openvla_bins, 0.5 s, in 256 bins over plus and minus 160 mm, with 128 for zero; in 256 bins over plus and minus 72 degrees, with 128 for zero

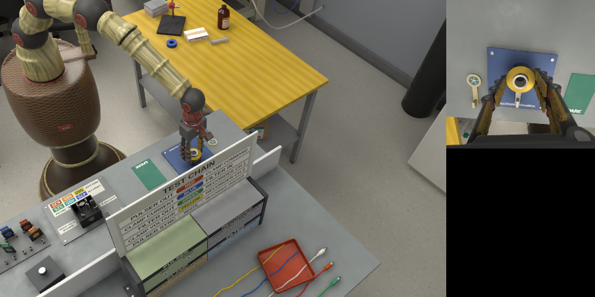R -112 17 1534, -5 63 78, -69 55 -48, 55. Base. Camera 1261, 4 -63 -78

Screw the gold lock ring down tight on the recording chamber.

128 128 128 125 163 171 89 128 128 128
